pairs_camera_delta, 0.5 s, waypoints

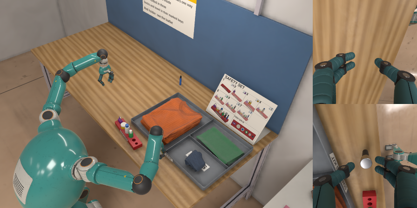R -2 320 1696, -1 73 68, -85 35 -39, 43, tips 0 -31 145, 12 30 146, -12 29 146. L -356 -157 2105, 0 74 68, -69 49 -53, 42, tips 0 30 146, 12 -29 147, -12 -29 147. Base. Camera 1488, -1 -74 -68

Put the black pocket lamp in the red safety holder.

R: position x=+0 y=+31 z=+28 grip=-16 thumb thumb_x=+0 thumb_y=+7 thumb_z=-1 index index_x=+0 index_y=-6 index_z=-1 middle middle_x=+0 middle_y=-5 middle_z=-1 | L: position x=+0 y=+0 z=+0 grip=-1 thumb thumb_x=+0 thumb_y=-1 thumb_z=+0 index index_x=+0 index_y=+0 index_z=+0 middle middle_x=+0 middle_y=+0 middle_z=+0 | base forward=+0 left=+0 turn_left=+0.0
